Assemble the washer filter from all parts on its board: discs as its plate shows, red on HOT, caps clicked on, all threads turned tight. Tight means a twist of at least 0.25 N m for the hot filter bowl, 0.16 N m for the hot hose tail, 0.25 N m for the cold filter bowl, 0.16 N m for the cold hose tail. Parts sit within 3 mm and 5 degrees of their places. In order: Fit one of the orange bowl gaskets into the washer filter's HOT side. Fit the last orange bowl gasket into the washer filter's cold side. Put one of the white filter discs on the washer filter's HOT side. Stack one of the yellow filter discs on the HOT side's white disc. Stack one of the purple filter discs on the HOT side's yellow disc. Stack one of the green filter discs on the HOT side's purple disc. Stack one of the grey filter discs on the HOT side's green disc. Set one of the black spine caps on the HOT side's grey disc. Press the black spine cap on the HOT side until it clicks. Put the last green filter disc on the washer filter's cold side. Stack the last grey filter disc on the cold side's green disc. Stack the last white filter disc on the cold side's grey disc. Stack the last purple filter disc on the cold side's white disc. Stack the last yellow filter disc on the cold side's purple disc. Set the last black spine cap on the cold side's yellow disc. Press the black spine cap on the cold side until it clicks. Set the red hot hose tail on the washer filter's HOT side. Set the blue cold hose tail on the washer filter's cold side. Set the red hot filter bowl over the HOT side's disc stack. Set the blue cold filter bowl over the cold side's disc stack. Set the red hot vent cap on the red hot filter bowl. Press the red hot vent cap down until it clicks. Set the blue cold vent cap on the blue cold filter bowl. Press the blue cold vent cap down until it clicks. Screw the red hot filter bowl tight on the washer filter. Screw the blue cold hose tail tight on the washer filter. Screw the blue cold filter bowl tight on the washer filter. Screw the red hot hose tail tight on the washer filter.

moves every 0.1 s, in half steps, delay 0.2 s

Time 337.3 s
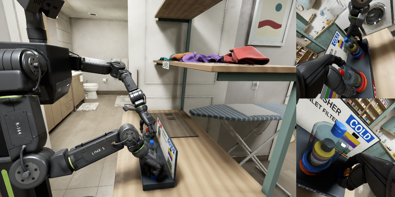C515 R505612364500600499599500511034t514517604i520563606m506564606r492535548l482535544e413582335 L497597413498600502418497557065t511498605i519420605m505421606r491465548l482465544e446524488

R496498499502368501500m499501500l500500503 L503494499499364496500m500502500l500500502e517530421
R498498495504368501500r500500502 L501496498501364498500t501500500r500500503l500500502e525500398
R499496497504366501500r500500502 L499498497503364499500r500500502e535448368
R499494497504378501500l500500501e593436477 L498498499503376499500e532416359
R498494499504414499500r500500502 L499494502503414497500r500500501l501500501
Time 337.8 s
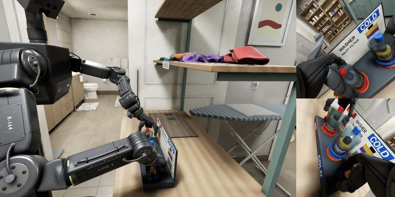C515 R505612365500600499545501589041t513513604i520566606m505566606r492534553l481534548e426569318 L498597413498600499408498461068t513501605i520420605m505420606r491466554l482467548e449528474

R497494497 L501492504503452497500l501500501e508454435
Ll500500501
Rr500500501l501499501 Ll500500502
hold
Rt500501501i500498500m500498500
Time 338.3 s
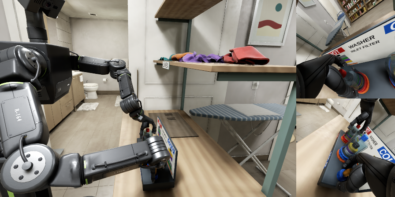C515 R505612365500600501518499598041t513513604i520566606m505566606r492534555l482534549e434563316 L498596413500600500423500436068t513501605i520420605m505420606r491466555l482467549e452518461

Rt500507501i500493500m500493500e508498494 Lt500494500i500506500m500506500
R498498499498498499500t500512500i500488500m500487500 L497498501t500489500i500511500m500511500
R497498501t500512500i500488500m500488500e510490491 Lt500489500i500511500m500512500
R497496501500500500500t500506499i499496500m500497499e508488490 Lt500490500i500510500m500510500
R497498501500524500500t501512496i499495498m500495497r500500498l500500499e493492485 L497498501500524500500t500496500i499501500m500502499l500500499e498508523
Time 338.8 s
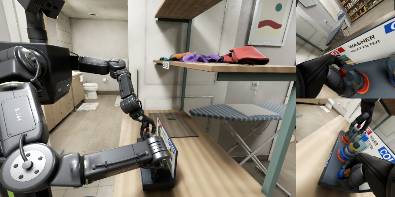C515 R505612364500600500517500599022t513521605i520556606m505556606r492534555l482533550e435562315 L498596413500600500423500436053t513494605i521429606m505428606r491466555l482467550e452518461

R497498501500554500500t501521492i498492496m500491495l500500498 L496498501500554500500t500486499i499505500m500505498r500500498l501500498e496518556
R497498501500590500500t502524491i498490496m500489495r500500497 L496498501500592500500t501476497i498509499m500509497
R497496503500616500500i498489497m499489496l501500498 L497498503498618499500i499511499m500511498r500500498l501500498
R497496503501632498500r500500498l501501498e432542506 L497498503498634499500t501476496i499514499m500514498r500500498l501500498e484492602
R497496503501638498500r500500498 L497498503500642500500t500476496r500500498e481492597
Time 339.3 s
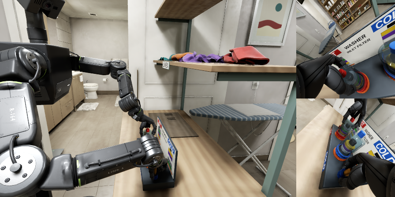C515 R505612364499600499553501585019t513524604i520555605m505556605r492534553l482533548e429562311 L498596413500600500405500470050t513492605i520429605m505429605r492466553l482467548e451519471

R499496502501640496500r500500498l500500498 L495500502500642500500r500500498l500500498e480496582
R499496502501640496500 L495500502500642500500r500500498l500500498e484488558
R498496499501624498500r500500498l500500498 L495498502496624499500
R498496499499598497500 L497498503496596499500i499514498m501514497r500500498l500500498e500474506
R498496499498574499500e493540587 L499498502497572497500
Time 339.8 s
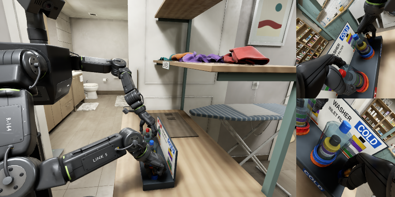C515 R505612365500600501600500508019t513523604i520555605m504556605r492534550l482533545e418576323 L498596413499600502421498561049t513491605i520429606m504428606r492466550l482467545e448516486

R499494502498560499500r500501498l500501499e496536592 L499498502499558497500e495524507
R501492503498554499500e480546650 L499498502498554499500r500499498l500499499
R497496501498548499500e475540665 L499498502498548499500
R496496501499534502500 L497498503497534501500
R494496500499520502500 L497498503498520499500
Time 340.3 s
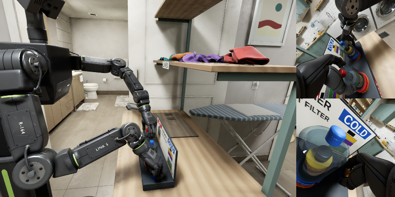C515 R506612365501600501593500464019t513523604i519554605m504555605r492535548l482535543e414585346 L498596413500600501454499589050t513492605i520430605m505429605r492465548l482466544e447520487

R494496500t501523492r499501499l500501499
hold
hold
Rt501521493r500501500 Lt500477496i499513499r500499499l500499500
R496496501498496499500t500510497i499495498m500495498 L497498501500498500500t500489499i499506500m500506499r500499500
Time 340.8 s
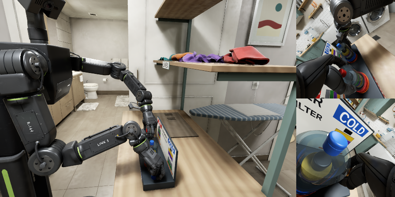C515 R505612365500600500590500456019t513524604i520555605m504556605r491535547l482536543e413586354 L498596413500600500462500592050t513492605i521429605m506429605r492465548l482466543e447522487

R496496501500488500500t500499500i500499500m500499500r500499500 L497498501500490500500t500501500i499500500m500500501r500501500l500501500
R496496501500466500500t500499500i500501500m500501500r500499500 L497498503503466499500i500499500m500499500r500501500l500501500e506474496
R496498501500440500500t500498500i500501500m500501500e500490428 L495498502502440501500t500502500i500499500m500499500e504476501
R497498501500418500500t500498500i500502500m500502500e506480390 L494498500500418500500t500502500i500498500m500498500e495504509
R497500501499396502500t499497500i500502500m500503500 L494500498498398499500t500503500i499498500m500498500
R497500501499382502500t499491500i500508500m500508500r500499503l500498502 L498498499499382497500t500508500i499492500m500493500r500500503l501500503
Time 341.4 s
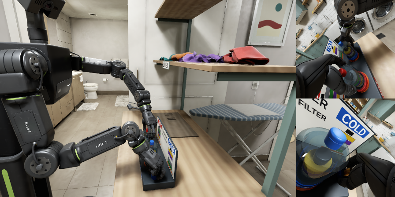C515 R505612364500600500596500474024t514521604i520558606m504558606r491535547l482536543e412585346 L498596414499600501445499583055t513494605i521427605m506426606r492466547l481466543e447519488

R497500501502372501500l501497503 L504496501499370496500i499492500m500493499r500501503
R496498501502368501500m501505500r500499506l500499503 L504494501499364496500t499505500i499495500r500501506l501501505e504550451
R496496499504366501500l500499502 L502494501499364496500i499500500m499500500e513536426
R497496497502366501500l500500502e576436440 L501496498499364496500i500502500m500502500l500500503e525500403
R497496497504366501500r500500503l500500503 L499498497501364498500r500500502l500500501e536448373
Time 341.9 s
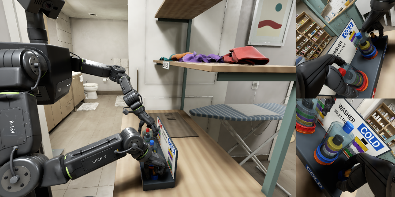C515 R505613365499600498580501560040t513513604i520566606m505566606r492534552l482533546e420574321 L498596414498600500400498507071t513502605i520418605m506418605r492467553l482467548e447530483

R498494499504376499500r500500502e590438478 L498498499503374499500l500500501e534412359
R498492499504410499500l500500502 L499494504503410497500m500501500l500500501e523422390
L499492504503448497500r500499501
Rl501500501
hold
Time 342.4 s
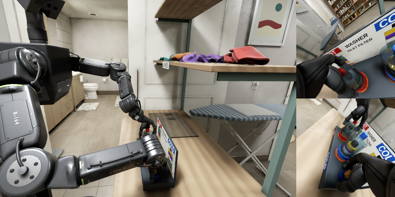C515 R505612365500600499522501597041t513512604i520566606m505566606r492534555l482533549e434564316 L498597413500600499420500440069t512502605i520420605m506420605r492467555l482467550e452519462

R497498501
hold
Rt500501500i500498500m500499500 Lt500501500m500501500
Rt500506500i500493500m500493500e505492498 Lt500495500i500506500m500506500
Rt500512500i500487500m500487500 Lt500489500i500511500m500512500
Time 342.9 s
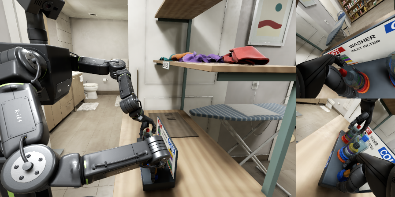C515 R505612364500600500518500598041t513512604i520566606m505566606r492534555l482533549e434564316 L498596413500600500423500436069t512502605i520420605m506420605r492466555l482467550e452519461

Rt500512500i500488500m500488500e507484492 L497498503i500512500m500512500
Rt500510500i500493499m500494499 Lt500490500i500510500m500507500
R497498501500520500500t500500499 L497498501500520500500t500499500i500501500m500502500e499508521
R496500501500550500500t501510497i499494498m500493497r500500499l500500499e474500478 L496498501500552500500t501489500i499505500m500505499r500500498l500500498e497518552
R496500501500586500500t502518494i498490497m499489496r500500497l500500498 L497498501500588500500t501479498i499509499m499510498
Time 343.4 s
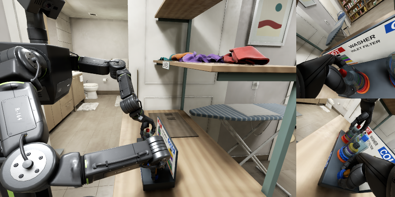C515 R505612365500600500518500598022t513521605i520555606m505556606r492534555l482533549e435562314 L498596413500600500423500436052t513494605i521429606m506429605r492466555l482467550e452519461

R496498501500614500500t503523492i498488496m499487494 L497498501500616500500t501477497i499512499m500512497r500500497l501500498
R497498501501630498500l500500498e434536502 L497500501500632500500t501476496i499514498m500513497l501499498e484492600
R497498501501638498500t503522493i498487496m500486494r500500498l501500498 L496498501500640500500r500500498
R497498501501640496500r500500498 L495498502498642499500t500476496r499500498l500500498e477496590
R498496499499640496500r500500498l501501498 L493500502498642499500i499513499r499500498l500500498e482492566
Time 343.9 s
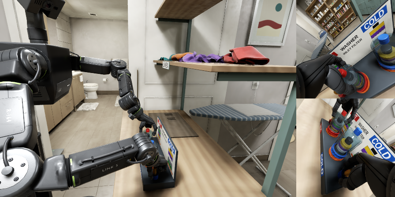C515 R505612365499600499573502568019t512523604i520554605m505556605r492533552l482533547e424566312 L498596413499600501400499496050t513492605i520429605m505430605r492466552l483467547e450518478

R496496499499626496500r500500498l500500498 L493498502498628499500e493484533
R497496497499602497500 L495498502496602499500i499514499m500514498r500500498l500500498
R496496499499580497500t504522492r500501498l500500498e491546592 L499498502497576497500t502479496m500515497r500499498
R498494499498564499500e490536602 L499498502497560497500e496520505
R498494499498558499500e475542658 L497498501499556497500
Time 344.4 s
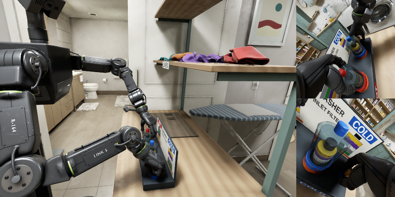C515 R506612365500600501600500491019t512523604i521554605m506556605r492533550l482534544e417580329 L498597413499600501433499574049t511491605i520428605m505428605r491466550l482466545e448515486

R494496500497550501500e474538667 L497498501500548500500t502477497r500499498l500499499e487566513
R492498499497534501500r500501499l500501500 L495496502499534502500
R492498499497518501500
L495498502500508500500
hold
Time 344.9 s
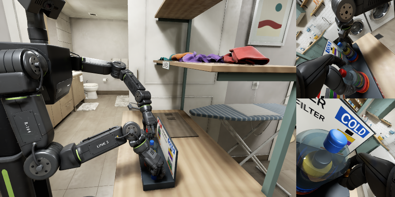C515 R506612365500600500591500458019t513523604i521554606m506555606r492535548l482534543e413586353 L498596413500600500460500592049t513492605i520429605m505430605r492465547l482466543e447523487

hold
Rr499501499
Rt501518494i498489496m499488495 Lt501480497i499512499m500511498r500499500l500499500
R494496500500498500500t500508498i499495499m500495498r500500499 L495498502500498500500t500492500i500505500m500505500
R494496500500492500500t500499500i500501500m500501500r501499500 L495498502500492500500t500501500i500499500m500499500r500501500l500501500
R496498501500472500500m500501500 L495498502501470498500t500501500i500499500r500501500l500501500
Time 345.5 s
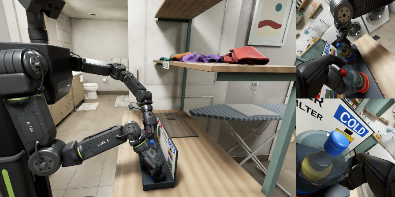C515 R506612365500600500590500457020t514523604i521555606m506556606r491536547l482535543e413586354 L498596413500600500462500592051t513492605i520429605m505429605r492464547l481465543e447524488

R496498501500446500500t500498500i500501500m500501500e499492434 L495498502502446501500t500502500i500498500m500499500e508464496
R497498501500422500500t500498500i499501500m500501500e506482396 L494498500502424501500t501502500i500498500m500499500e501492504
R496500501499400502500t500495500i499504499m500504499r500500501 L494500498500402500500t500505500i500496500m500497500
R497500501499384502500t499491500i499510499m500510499r500499503l500499503 L498498499499384497500t500508500i499493500m500493500r500502502l501500501
R495498502501374503500t499493500i499511499m500508499 L504496501498370495500t500506500i499495500m500493500r500501505l501501504
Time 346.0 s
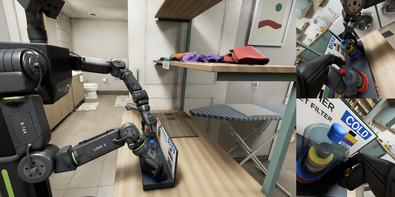C515 R505612364500600500600500490027t514520604i521559606m506559606r492535548l482535543e412584341 L497597413498600502432498573058t513495605i521425605m505424605r492465547l481466543e447521488

R496498501502368501500i500506500m500505500r499499505l501498503 L506494502498364495500e503552454
R496496499502368501500i500501500m499500500l500499504 L504494499499364496500m500499500r500500503e511538432
R498498495502368501500i500498500r500500503 L501496498501364496500m500502500r500500502e522508406
R499496497504368501500r500501503 L497498497501366498500r500500502l500500501e533462380
R499494497504370501500t499500500r500500502l500500501e595434476 L496498501503370499500l500500501e536416358
